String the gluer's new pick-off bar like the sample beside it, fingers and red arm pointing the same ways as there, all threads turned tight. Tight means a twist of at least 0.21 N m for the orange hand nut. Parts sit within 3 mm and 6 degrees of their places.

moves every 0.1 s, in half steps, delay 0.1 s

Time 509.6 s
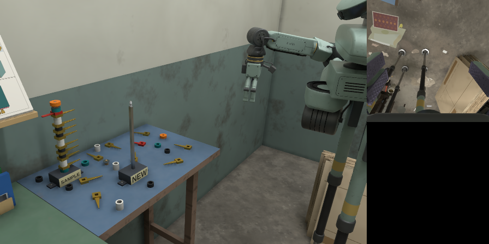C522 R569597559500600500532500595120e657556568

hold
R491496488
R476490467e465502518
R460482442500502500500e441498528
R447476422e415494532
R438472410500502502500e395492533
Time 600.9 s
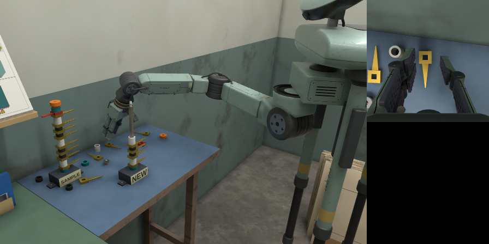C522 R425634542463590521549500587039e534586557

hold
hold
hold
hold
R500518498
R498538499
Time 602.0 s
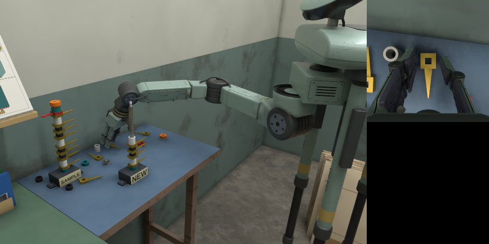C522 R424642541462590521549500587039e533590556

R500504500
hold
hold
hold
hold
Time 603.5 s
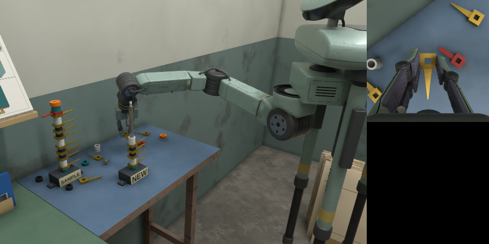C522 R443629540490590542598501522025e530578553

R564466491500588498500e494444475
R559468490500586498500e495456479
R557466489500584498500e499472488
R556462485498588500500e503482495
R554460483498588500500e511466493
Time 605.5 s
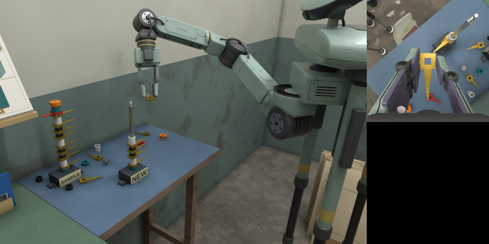C522 R469577504507590457401500484025e546552553

R462462433500580500500e485510495
R465476440498570500500e491490490
R470490450498558500500e495484489
R480508466498542500500e493500496
R489520480500524500500e497510503
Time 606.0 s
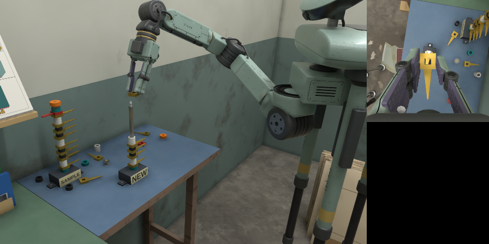C522 R459569487478590462413500550025e544551551

R494516493500510500500
hold
hold
hold
R500502502
R502506501
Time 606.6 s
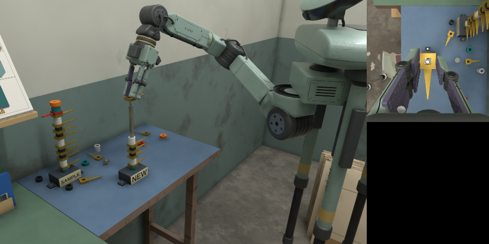C522 R457571485474590465420500560025e543553551

R502508501
R500510500
R498510500
R500510500
R500510500
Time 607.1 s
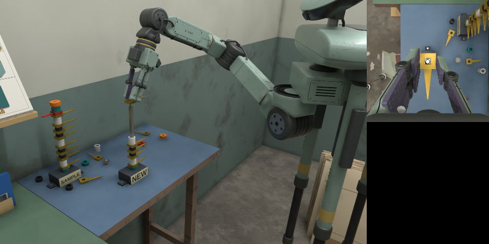C522 R457574485474590465420500560025e543553552

R500512500
R500512500
R500510500
R500508500
R500506500
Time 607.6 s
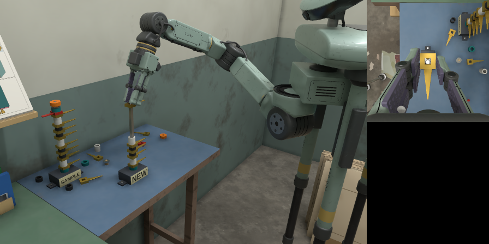C522 R457577485474590465420500560025e543555553

R500506500
R500506500
hold
hold
hold
R500538500
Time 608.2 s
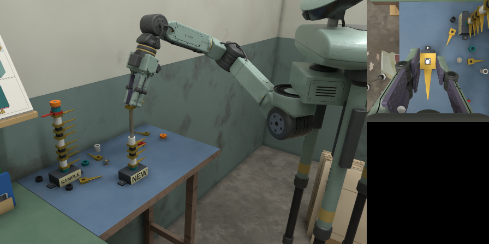C522 R457578485474590465420500560025e544555554

R500578500
R500600500
R500600500e503550522
R500574500
R500544500500500500513
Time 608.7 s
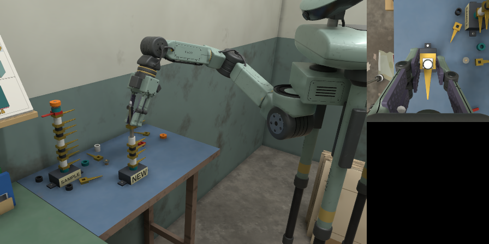C522 R457598485474590465420500560025e545564558

R502516500
hold
hold
hold
hold
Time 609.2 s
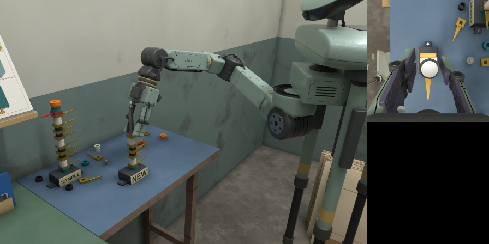C522 R458604485474590465420500560038e545567559

hold
hold
R516482517
R532464532502498500500
R543464527505496497500
R545478510507492494500
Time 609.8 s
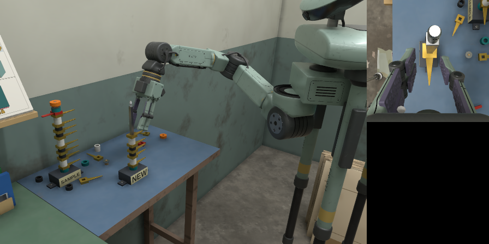C522 R462599489474590466419499559038e549565561

R546498485510488491500
R545514463516486488500
R537528438525480484500
R525536424533472482500e420462439
R505540417541466480500e391464411
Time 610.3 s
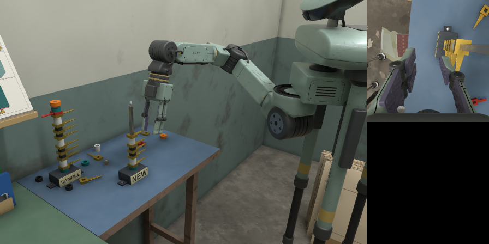C522 R473601480488597478411500546038e547558557

R481540418549464480500e366486383
R459538421554464483500e366496359
R441536425555462489500e385494340
R428534437554462494500e409500339
R418534447553462498500
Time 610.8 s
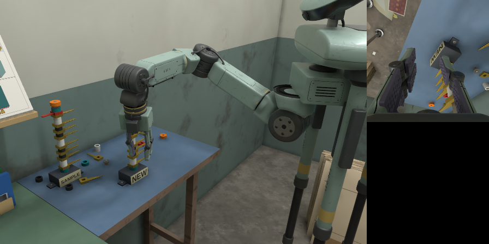C522 R464612459504597525401500513038e514554523

R408538460549460501500
R401540472546458506500
R396542485541458509500
R390544495535458510500
R387546508531460511500
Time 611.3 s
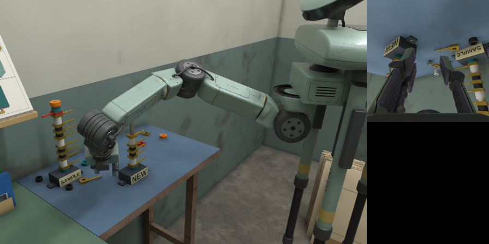C522 R438622450485577562403501476038e501561487

R392544519526462513500
R395540535519466512500
R410536546515476511500
R431528549508484508500
R459518543
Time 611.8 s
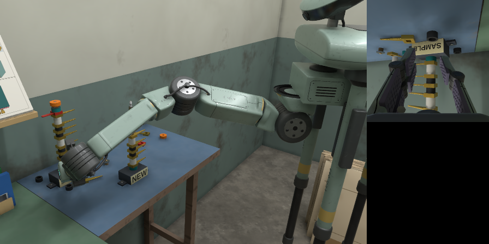C522 R412632458461561569413501451038e497572477

R480510529500496502500
hold
R498502500
hold
R500504500
R500520500
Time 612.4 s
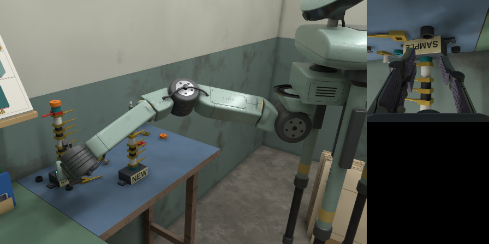C522 R408634462459560569414500448038e497573479

R502536500
R502536500
R500528500
R500516500
R500508500500500500474
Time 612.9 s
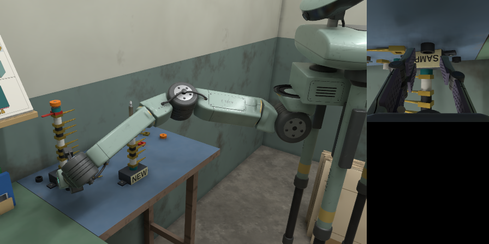C522 R408641462459560569414500448038e496577479

R500504500
R500504500
hold
hold
hold
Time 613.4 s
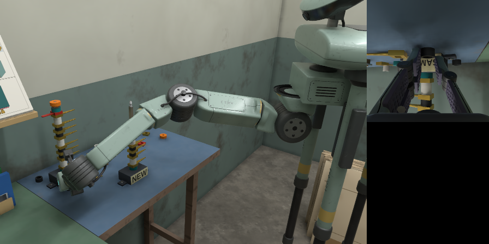C522 R408642462459560569414500448021e496578479

R501472498
R505440495
R511408493
R515394492500498500500
R521396495500496500500
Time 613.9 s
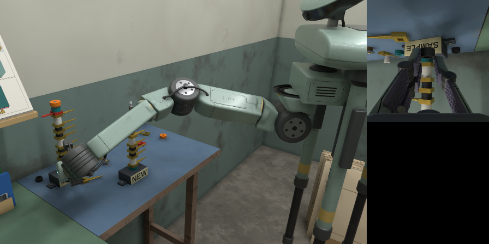C522 R409631461458560568415500448020e497571480

R527406502500494498500
R537412510500492498500e522446550
R547418518500490500500e526450566
R553418523500486500500e527462580
R557408524500482498500e529474590
